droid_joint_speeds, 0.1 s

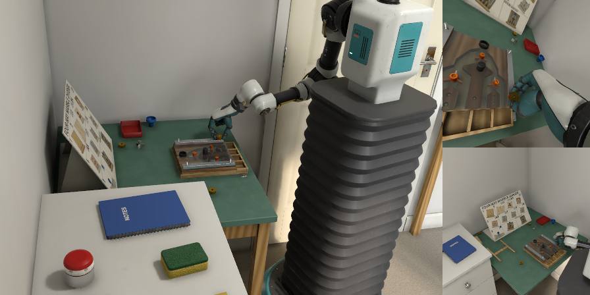R joints -22 22 110 -10 -64 57, 320 -389 61, 0 0 -100, 75 -66 0, 15, tips 18 32 124, 23 63 125, 4 60 124, -10 43 56, -22 42 51. Torso joints 453. Base. Camera 1178 1113 978, -44 -76 -49, -88 47 6

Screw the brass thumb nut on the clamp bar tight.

[0.27, -0.32, -0.16, -0.47, -0.54, 0.64, 1.00, 0.000, 0.000, 0.000, 0.000, 0.000, 0.000, 0.000, 0.000, 0.000, 0.000, 0.000, 0.000, 0.000, 0.000, 0.000, 0.000, 0.000, 0.000, 0.00]
